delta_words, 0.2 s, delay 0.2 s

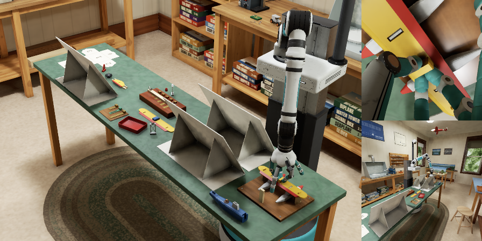R 429 1317 1649, 2 100 -2, -63 2 78, 8, tips 0 -13 147, 89 -29 146, 7 9 146, -7 9 146, -94 -31 144. Base. Camera 1395, 0 53 85, 100 0 0

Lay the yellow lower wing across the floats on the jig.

R up 2 open 3t500498500i500500500m501501500r499501500l500500500 B500500500
